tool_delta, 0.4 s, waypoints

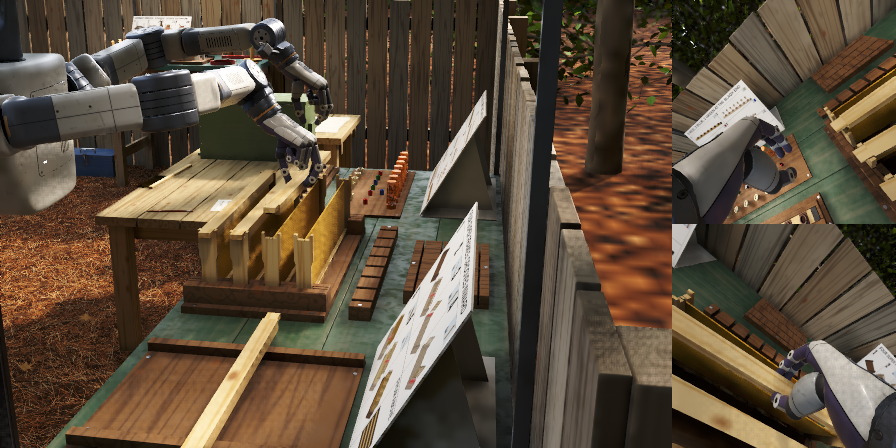R -78 422 1624, -1 100 -3, 98 0 -18, 22, tips 15 28 124, 23 64 125, 6 64 125, -10 43 56, -21 39 53. L -62 360 1957, 0 100 1, -98 0 18, 21, tips 15 -29 125, 24 -65 125, 7 -65 125, -10 -40 65, -21 -39 60. Base. Camera 603, 0 30 95, 100 0 0

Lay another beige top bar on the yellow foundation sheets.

R498498512500501500486t503521493i499490496m500489495r500500500l500500500 L500500501500500500499t500500500i500500500r500500499l501500499 B501500500
